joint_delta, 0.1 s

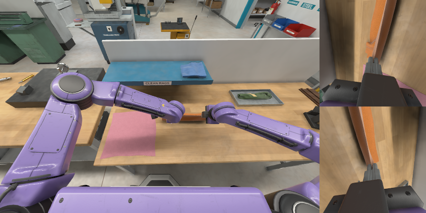R joints 79 77 88 131 -105 -79 -4, 480 -270 92, 50 -1 -87, 86 -1 50, 2. L joints 107 6 65 102 -88 -80 36, 484 -60 93, 50 -1 -86, -86 2 -50, 2. Torso joints 765. Base. Head 0 52. Camera 125 0 634, 62 0 -79, 0 -100 0

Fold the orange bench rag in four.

R464534470547390541539501 L495479470541445495586501 B500500500
